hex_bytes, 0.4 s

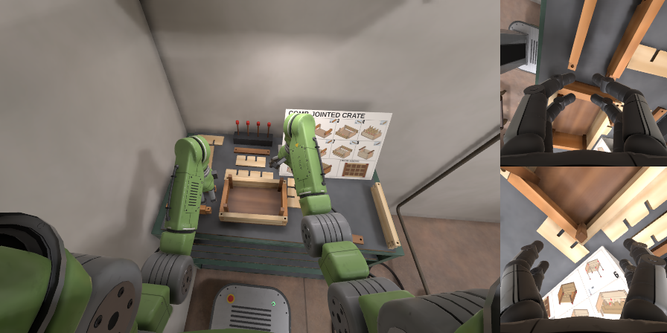R 147 672 445, 0 100 0, -66 0 75, 121, tips 18 -68 147, 18 68 147, -18 68 147, -18 -68 147. L -156 672 353, 0 100 1, -21 -1 98, 24, tips 19 20 147, 18 -20 147, -18 -21 146, -18 20 146. Base. Head 6 54. Camera 799, 0 81 58, 100 0 0

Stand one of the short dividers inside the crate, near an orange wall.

6CE6D87667F280E4770B6800800800800800800800800800800800800800800800800800800CF3800800800800800800800800800800800800800800800800800
